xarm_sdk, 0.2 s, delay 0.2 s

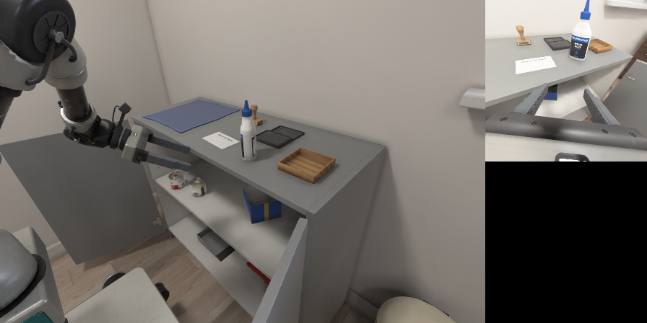R 488 56 384, 74 -44 -51, -54 -84 -5, 91. Camera 199 -533 730, 57 65 -51, 72 -69 -7
arm.set_servo_cartesian([487.5, 56.2, 384.5, -174.8, -59.4, -36.9])
arm.set_gripper_position(604)

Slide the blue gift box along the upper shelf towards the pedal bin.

arm.set_servo_cartesian([501.7, 105.3, 290.3, -172.0, -58.5, -36.1])
